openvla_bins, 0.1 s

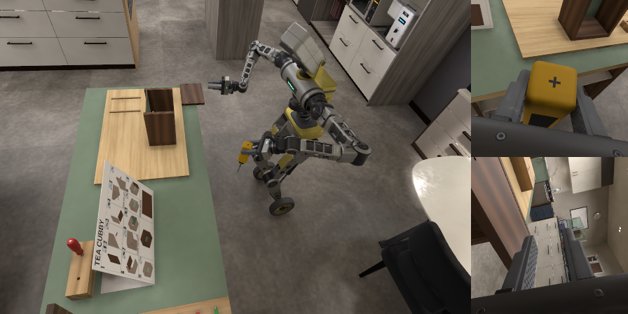R -162 -455 1748, -99 -5 -9, 10 -63 -77, 29. L 44 -39 1217, -89 4 45, 28 -72 63, 42. Base. Camera 2019, 11 -63 -77

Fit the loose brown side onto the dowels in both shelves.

126 137 139 128 128 128 67 128 128 128 128 128 128 74 128 128 128
